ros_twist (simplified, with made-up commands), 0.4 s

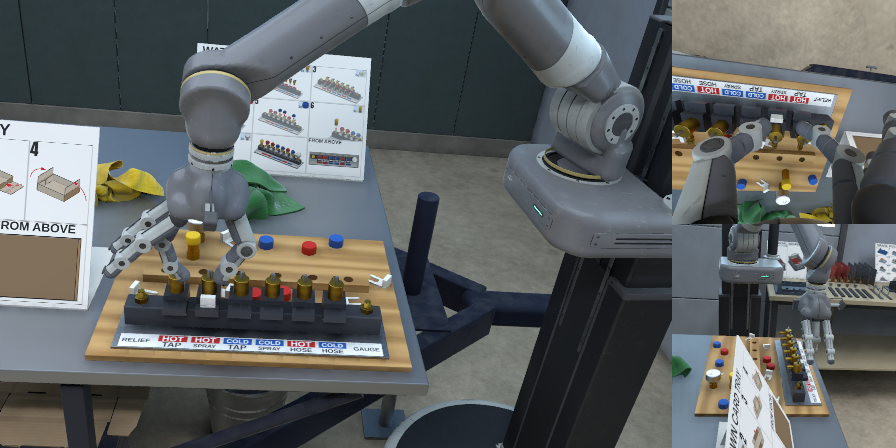R 715 159 143, 6 0 -100, 100 -2 6, 32, tips 0 -29 176, 30 124 157, 0 27 178, -30 125 157. Camera 699 988 707, -18 -85 -49, -98 15 10

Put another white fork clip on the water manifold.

twist: {linear: {x: -0.248, y: -0.105, z: 0.053}, angular: {x: -0.01, y: -0.02, z: -1.80}}
gripper: {position: 0.033}
thumb: {thumb_x: 0.000, thumb_y: 0.000, thumb_z: 0.000}
index: {index_x: 0.000, index_y: 0.000, index_z: 0.000}
middle: {middle_x: 0.000, middle_y: 0.000, middle_z: 0.000}
ring: {ring_x: 0.000, ring_y: 0.000, ring_z: 0.000}
